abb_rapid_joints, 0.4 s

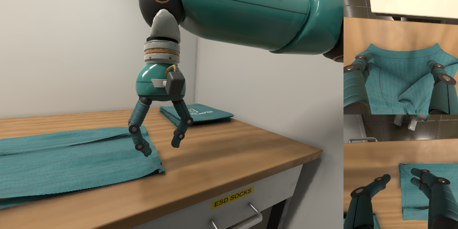R joints 100 34 -65 106 83 -96 -19, 415 21 64, -1 3 -100, -35 94 3, 43, tips 0 -31 145, 12 30 147, -12 30 147. L joints 55 122 -76 87 -52 55 -7, 299 672 36, -1 0 -100, 94 35 -1, 121, tips 0 70 146, 12 -69 147, -12 -68 147. Torso joints 406. Base. Head 0 15. Camera 192 0 183, 97 0 -26, 0 -100 0
T_ROB_R: MoveAbsJ [99.9,34.4,-64.6,106.3,83.5,-96.1,-18.6], vmax, fine, tool0;
T_ROB_R: g_MoveTo 43.4;
T_ROB_R: Set_thumb [0.0,-30.9,145.2];
T_ROB_R: Set_index [11.5,29.6,146.8];
T_ROB_R: Set_middle [-11.5,29.6,146.7];
T_ROB_L: MoveAbsJ [54.6,121.6,-76.1,87.2,-52.4,54.9,-7.2], vmax, fine, tool0;
T_ROB_L: g_MoveTo 121.0;
T_ROB_L: Set_thumb [0.0,69.6,146.3];
T_ROB_L: Set_index [11.5,-68.7,147.1];
T_ROB_L: Set_middle [-11.5,-68.4,146.8];
Set_torso [406.0];
Set_base [0.0,0.0,0.0];
Set_head [-0.1,15.1];

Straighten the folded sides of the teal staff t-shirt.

T_ROB_R: Set_thumb [0.0,-31.0,145.2];
T_ROB_R: Set_index [11.5,29.1,146.7];
T_ROB_R: Set_middle [-11.5,29.1,146.6];
T_ROB_L: MoveAbsJ [54.9,123.7,-72.3,90.7,-54.4,57.4,-3.3], vmax, fine, tool0;
T_ROB_L: g_MoveTo 90.5;
T_ROB_L: Set_thumb [0.0,56.5,145.1];
T_ROB_L: Set_index [11.5,-50.3,146.0];
T_ROB_L: Set_middle [-11.5,-48.6,146.6];
Set_base [-0.1,-0.2,0.0];
